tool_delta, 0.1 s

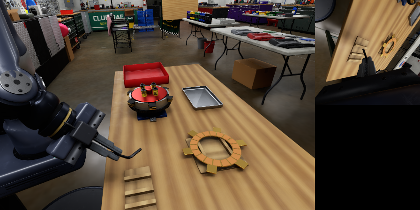R -108 292 290, 61 78 15, 42 -48 77, 4. Base. Camera 1228, -2 51 86, 100 4 0

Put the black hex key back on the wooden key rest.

R492482515509498539496 B500500500
